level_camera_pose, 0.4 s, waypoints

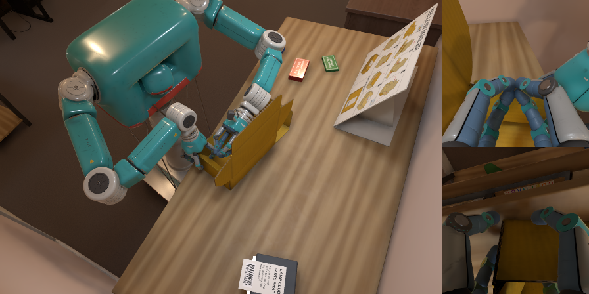R -175 907 548, 11 99 -9, 99 -10 7, 53, tips 0 -33 123, 33 0 123, 0 34 123, -34 0 123. L -101 816 510, -60 33 -73, -68 -69 26, 5, tips 0 9 123, 8 0 123, 0 -9 123, -8 0 123. Base. Camera 939, -10 83 54, 99 12 0
R456727387511599491599490507053t500500500i500500500m500500500r500500500 L475704378440533427432431526005t500500500i500500500m500500500r500500500 B500500500

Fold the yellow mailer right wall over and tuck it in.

R456727387511599491599490507051m500497500r502500499 L466708368433520428439431539006i501500501m500499501r499500501
